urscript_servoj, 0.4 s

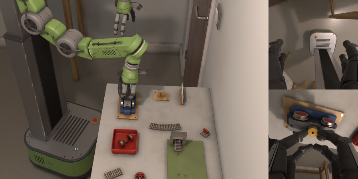R joints -1 8 41 59 99 163 161, 516 -220 78, -16 -12 -98, 56 -83 0, 19, tips 18 -18 147, 18 17 147, -18 7 143, -18 -7 143. L joints -6 -59 93 82 111 159 -153, 350 169 160, 0 0 -100, 0 -100 0, 126, tips 18 74 147, 18 -74 147, -18 -74 147, -18 74 147. Torso joints 776. Base. Camera 982 -1266 1148, -28 69 -67, 93 38 1
servoj([-0.0150, 0.1395, 0.7157, 1.0376, 1.7347, 2.8415, 2.8052]) # right
rq_move(216) # right
set_thumb([0.018, -0.018, 0.147]) # right
set_index([0.018, 0.017, 0.147]) # right
set_middle([-0.018, 0.007, 0.143]) # right
set_ring([-0.018, -0.007, 0.143]) # right
servoj([-0.1056, -1.0292, 1.6308, 1.4333, 1.9335, 2.7665, -2.6735]) # left
rq_move(0) # left
set_thumb([0.018, 0.074, 0.147]) # left
set_index([0.018, -0.074, 0.147]) # left
set_middle([-0.018, -0.074, 0.147]) # left
set_ring([-0.018, 0.074, 0.147]) # left
set_torso([0.776])
set_base([0.000, 0.000, 0.0000])

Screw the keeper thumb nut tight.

servoj([-0.0460, 0.0579, 0.7569, 1.1061, 1.8757, 2.5858, 2.2986]) # right
rq_move(204) # right
set_thumb([0.018, -0.022, 0.147]) # right
set_index([0.018, 0.020, 0.147]) # right
set_middle([-0.018, 0.010, 0.143]) # right
set_ring([-0.018, -0.011, 0.143]) # right
set_base([0.000, 0.000, -0.0001])
